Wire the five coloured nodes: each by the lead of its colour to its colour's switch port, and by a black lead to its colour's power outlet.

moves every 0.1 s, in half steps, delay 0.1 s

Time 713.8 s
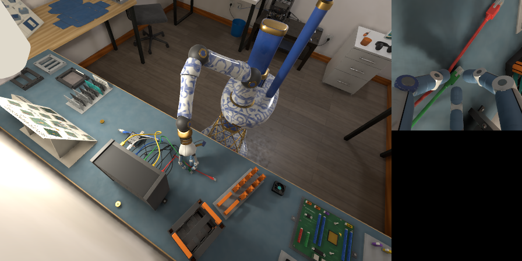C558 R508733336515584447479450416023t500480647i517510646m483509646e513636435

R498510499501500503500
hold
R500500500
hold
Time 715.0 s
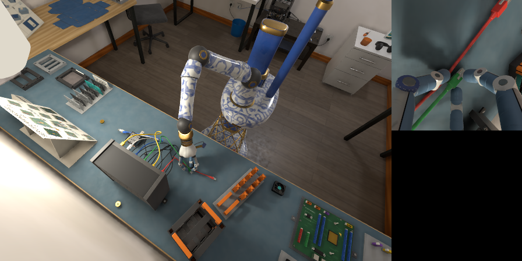C558 R507734336514584447479450416019t500483646i515509645m485508646e513636434

Ri498499501
Rt500498501i498499501m497501501
Rt500503499i497498499m503498499
Rt500509496i491495495m510494495
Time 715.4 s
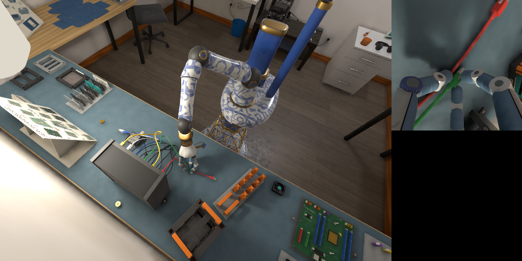C558 R507734336514584447479450416016t500484647i512507646m485509646e513636434

Rt500513494i486492492m516491492
Rt500513494i487493492m516490491
hold
R500500500t500508497i496497498m510492495
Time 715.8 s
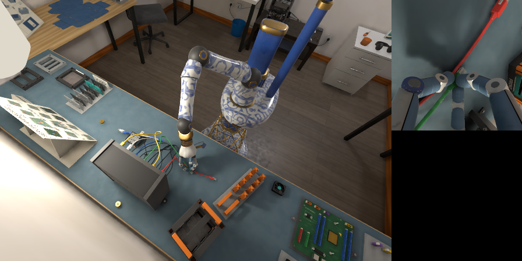C558 R507734336514584447479450416005t500488645i504503642m489510646e513636434

Rt500509496i496497498m511490493
Rt500507497i498498500m510491494
hold
hold
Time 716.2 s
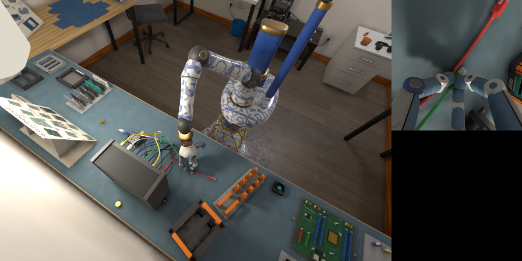C558 R507734336514584447479450416005t500488646i503502642m488510646e513636434

R500488504500502500500i499499500
R501474510499504497500t500507497i500499500m509492495
R503456518499506497500t500506497i501500500
R502442527500512496500i501500501m508493496
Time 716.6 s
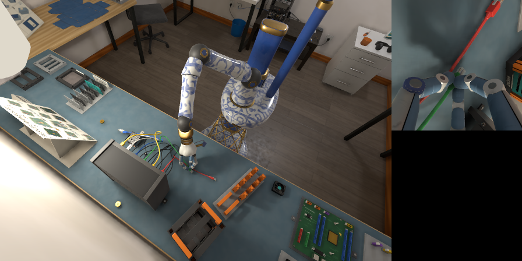C558 R507729338513583447476450416005t500488646i503502642m488510647e515632437

R505426534500520493500t500505498i502501501m507493496e530446547
R507416539499526490500
R507410542498532487500
R507406539498536485500i499499500
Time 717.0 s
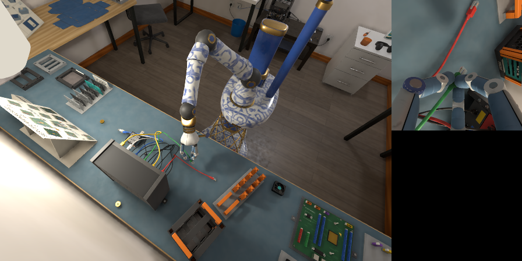C558 R509712346508583444458452423006t500488646i505503643m488510647e524619447

R503412533498538485500
R498418527496540483500
R494424517495540485500i501500500m506494497
R489432510492540486500t500504498i501501500m505494497
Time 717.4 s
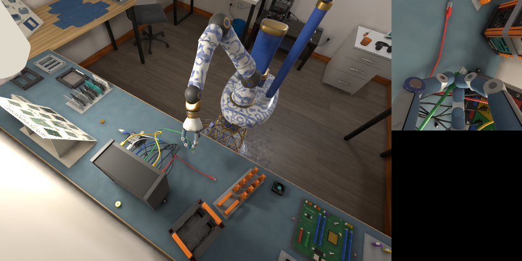C558 R508695351500581441433456440006t500488646i504503643m488510647e537606454

R482442498492540486500i502501500
R477450488492540486500t500503499i502501501m504495498
R470458477491540488500i500500501m505494497
R464464466490540489500t500505498i499499500m507493496
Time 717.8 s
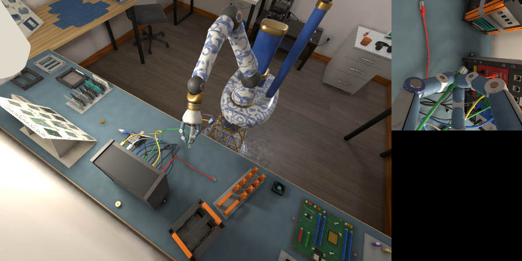C558 R504684349489577438415461466007t500488647i505503643m488510647e546600452

R458472458490540489500m507494496
R456480450489540491500t500504498i501501500m505495497
R449488441488540493500t500503499i502501501m504495498
R447492437488538493500t500502499i503502501m503496498
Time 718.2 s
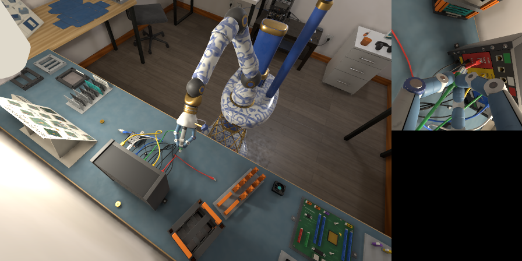C558 R494679339476574437406465495007t500488647i505503643m488510647e548598440

R450498439490534494500
R456502442492528498500t500501499i503502502m502496498
R464506452494522499500t500502499i501501501m503496498
R470510461496516500500t500504498i499500500m505495497
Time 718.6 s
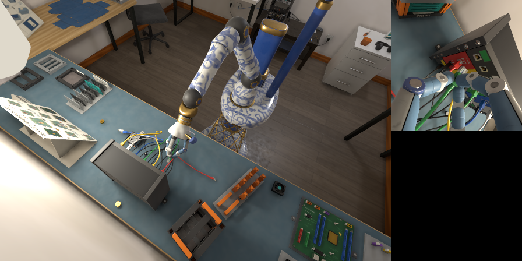C558 R484678327466571438406470516008t500487647i506504643m488510647e547601426

R478512470497510501500t500506497i497498498m508494496
R486510480
R493506489499502502500m508493496
Rt500506497i497499498m508493495
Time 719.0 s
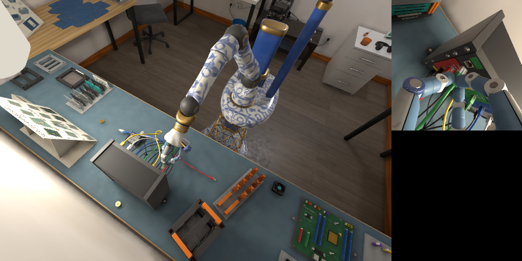C558 R480680322463570438407470521006t500488646i505503642m489510647e546603421

Rt500507497m509492495
Ri497499499
Rm509492494
hold
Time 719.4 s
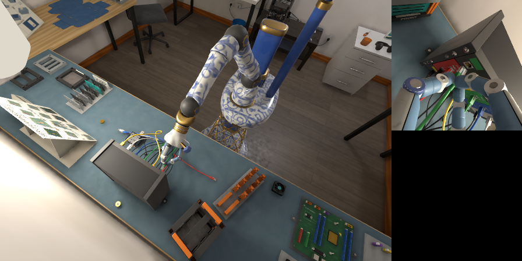C558 R480680322463569438407470522005t500488646i504503642m489510647e547603420

hold
Rt500506497i499499499m507492495
Rt500505498i501500500m506493496
R496500495500508496500t500503499i502501502m504494498
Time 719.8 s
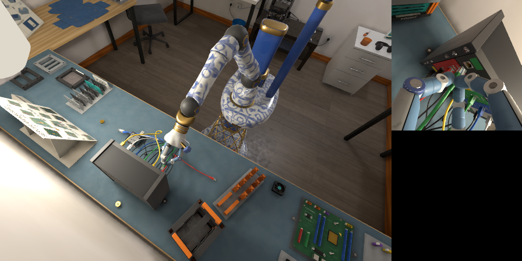C558 R480680322463569438407469522005t500488646i504503642m489510647e547603420

R492502490500516493500
R492502486499514494500
R495500492t500503499i502501501m503495498
R497498498
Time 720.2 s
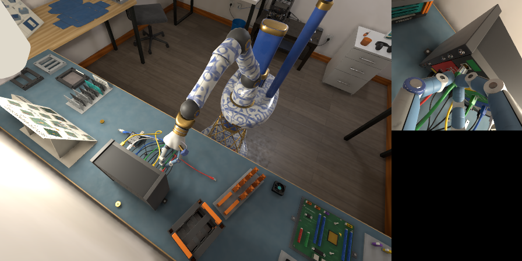C558 R479681320461570441408473529007t500488647i505503643m488510647e548603416

Rt500502499
R500500500i503502501m502496498
hold
Rt500502499i504502502m501497499
